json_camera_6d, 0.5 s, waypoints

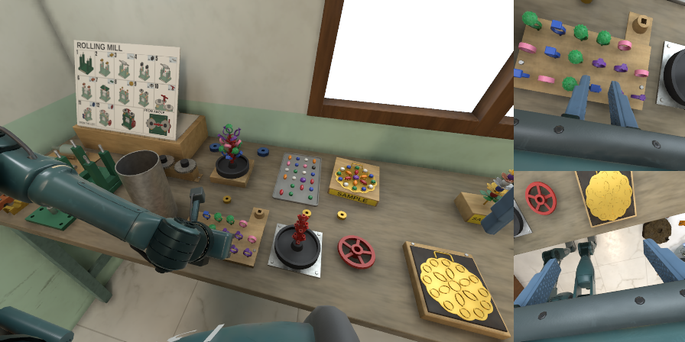R 382 83 298, 0 75 66, 96 18 -21, 110. L -91 160 535, 16 25 96, 97 16 -20, 26. Base. Head 16 41. Camera 546, 0 -75 -66
{"right": {"position": [0.382, 0.083, 0.298], "rotation": [0.274, -0.636, 0.722, 0.962, 0.181, -0.206], "gripper": 0.110}, "left": {"position": [-0.091, 0.160, 0.535], "rotation": [0.203, -0.954, 0.218, 0.967, 0.160, -0.200], "gripper": 0.026}, "base": [0.000, 0.000, 0.000], "head": [0.276, 0.721]}

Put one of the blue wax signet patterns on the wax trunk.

{"right": {"position": [0.382, 0.083, 0.298], "rotation": [0.274, -0.636, 0.722, 0.962, 0.181, -0.206], "gripper": 0.110}, "left": {"position": [-0.092, 0.185, 0.559], "rotation": [0.202, -0.954, 0.221, 0.969, 0.161, -0.188], "gripper": 0.026}, "base": [0.000, 0.000, 0.000], "head": [0.275, 0.721]}
